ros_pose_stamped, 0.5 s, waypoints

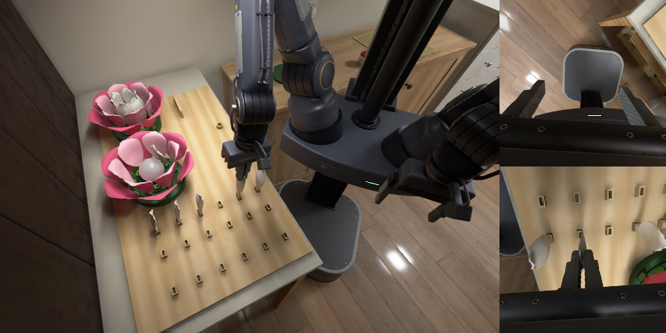R 319 -280 128, 11 -9 -99, 75 -65 15, 5. L 302 101 203, 0 0 -100, 0 -100 0, 100. Base. Camera 666 -121 684, -55 -22 -80, -39 92 2
right_pose: {position: {x: 0.3189, y: -0.2804, z: 0.1278}, orientation: {x: 0.908, y: 0.413, z: 0.031, w: 0.066}}
right_gripper: {position: 0.0048}
left_pose: {position: {x: 0.3016, y: 0.1010, z: 0.2031}, orientation: {x: -1.000, y: 0.000, z: 0.002, w: 0.001}}
left_gripper: {position: 0.1000}
base: {forward: 0.0000, left: 0.0000, turn_left: 0.000}

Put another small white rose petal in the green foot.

right_pose: {position: {x: 0.3266, y: -0.3231, z: 0.1833}, orientation: {x: 0.987, y: 0.150, z: 0.037, w: 0.041}}
right_gripper: {position: 0.0059}
left_pose: {position: {x: 0.3014, y: 0.1011, z: 0.2031}, orientation: {x: -1.000, y: 0.000, z: 0.001, w: 0.000}}
base: {forward: -0.0001, left: 0.0000, turn_left: 0.000}
